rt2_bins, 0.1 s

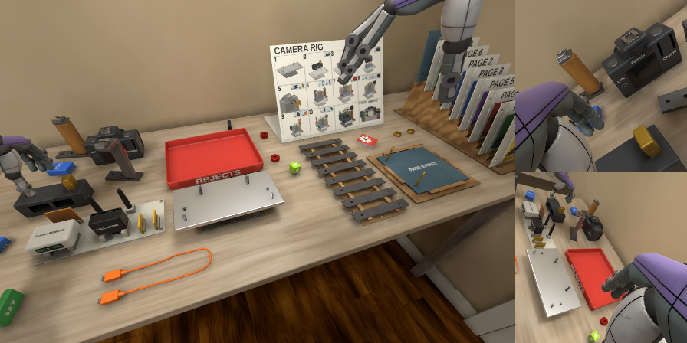R 394 -274 330, 0 0 -100, 76 64 0, 96, tips 15 -12 123, 21 106 124, 4 106 125, -13 107 122. L 666 336 91, 0 0 -100, -100 1 0, 72, tips 15 -4 124, 21 -90 125, 4 -91 125, -12 -91 122. Base. Head -18 43. Camera 183 -25 434, 70 -23 -68, -31 -95 0

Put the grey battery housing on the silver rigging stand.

0 128 128 128 128 128 128 0 128 128 128 128 128 128 128 128 128 128 128 128 128 128 124 128 128 128 65 128 128 128 128 128 128 128 128 128 128 128 128 128 128 128 128 128
